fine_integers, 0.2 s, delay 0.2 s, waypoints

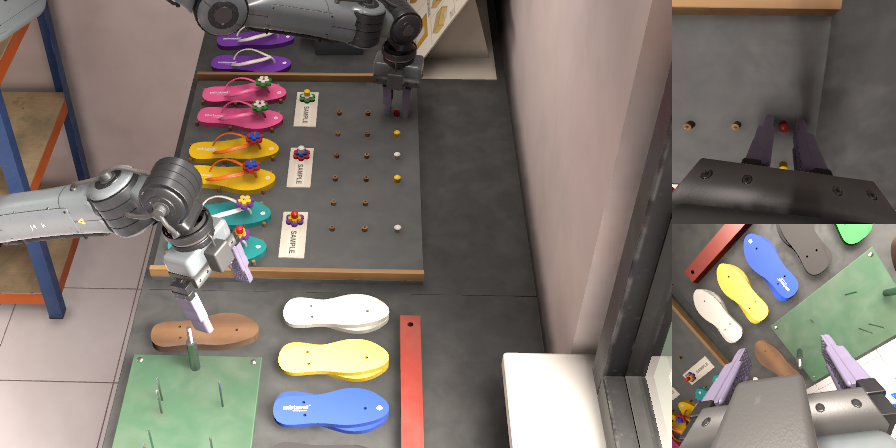R 545 -89 1005, 24 8 -97, 1 -100 -8, 94. L 450 653 829, 0 0 -100, 95 31 0, 27. Base. Camera 1195 -847 2080, -37 62 -69, 87 50 -1
54501,-8878,100526,-30422,15,-3641,9400,45048,65290,82937,18494,25359,-28,2700,0,0,0

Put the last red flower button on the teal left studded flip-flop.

54430,-8872,100560,-30422,15,-3632,9400,45027,65365,82695,18545,25366,16,0,-45,-8,4
